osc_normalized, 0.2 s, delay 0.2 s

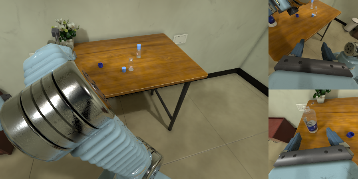R 570 -372 822, 75 -39 -54, -47 -88 -1, 88. L 403 -167 824, -14 -87 -48, -99 16 -1, 60. Camera 13 -72 1161, 35 -62 -71, -87 -49 0

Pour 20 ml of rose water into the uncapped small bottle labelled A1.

[0.015, -0.002, 0.001, 0.000, 0.000, 0.000, -0.87, 0.005, -0.004, -0.007, -0.001, 0.013, 0.001, -0.28]
